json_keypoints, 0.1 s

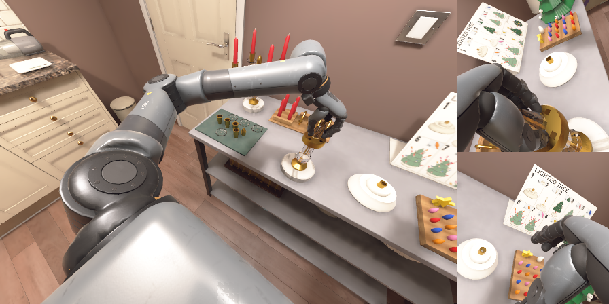R 490 -257 329, 1 1 -100, 97 -26 0, 96, tips 17 -13 122, 29 106 123, 6 107 125, -18 107 121. L 565 39 211, 2 -1 -100, -48 88 -2, 23, tips 18 -26 123, 25 -64 124, 6 -67 125, -14 -43 56. Base. Head 38 50. Camera 110 47 539, 51 39 -77, 61 -79 0
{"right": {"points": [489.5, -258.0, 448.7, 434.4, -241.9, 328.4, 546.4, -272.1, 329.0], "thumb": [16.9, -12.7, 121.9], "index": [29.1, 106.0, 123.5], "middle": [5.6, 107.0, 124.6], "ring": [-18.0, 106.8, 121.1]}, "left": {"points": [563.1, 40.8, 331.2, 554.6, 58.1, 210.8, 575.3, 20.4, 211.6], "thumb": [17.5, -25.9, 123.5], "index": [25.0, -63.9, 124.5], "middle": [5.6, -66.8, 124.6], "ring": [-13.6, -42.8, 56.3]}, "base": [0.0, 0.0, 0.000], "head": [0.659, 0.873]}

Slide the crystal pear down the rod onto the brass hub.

{"right": {"points": [490.2, -258.1, 448.2, 435.0, -242.0, 328.0, 547.0, -272.2, 328.5]}, "left": {"points": [563.5, 40.8, 330.6, 558.4, 51.7, 210.3, 572.1, 26.8, 210.9], "thumb": [17.5, -35.8, 121.5], "index": [25.0, -59.9, 123.5], "middle": [5.6, -61.8, 122.6], "ring": [-13.4, -42.9, 56.4]}}
